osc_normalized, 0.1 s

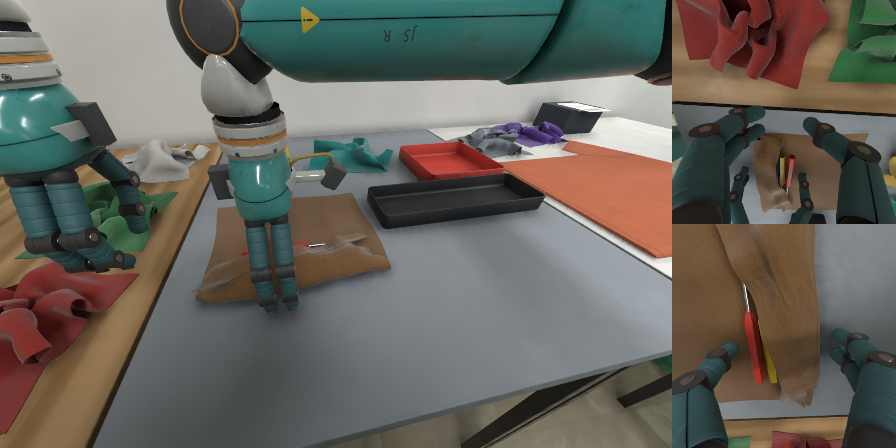R 418 8 20, 0 0 -100, -100 2 0, 104, tips 0 -61 146, 12 60 147, -12 60 147. L 433 167 75, -1 0 -100, 100 0 -1, 42, tips 0 30 145, 12 -29 147, -12 -29 147. Base. Head -12 38. Camera 193 -18 248, 77 -17 -61, -21 -98 0

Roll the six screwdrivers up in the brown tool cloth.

[0.000, 0.000, 0.000, 0.000, 0.000, 0.000, -0.65, 0.000, 0.000, 0.000, 0.000, 0.000, 0.000, 0.000, 0.000, 0.000, 0.000, 0.000, 0.000, 0.000, 0.000, 0.000, 0.33, 0.000, 0.000, 0.000, 0.000, 0.000, 0.000, 0.000, 0.000, 0.000, 0.000, 0.000, 0.000, 0.000, 0.000]
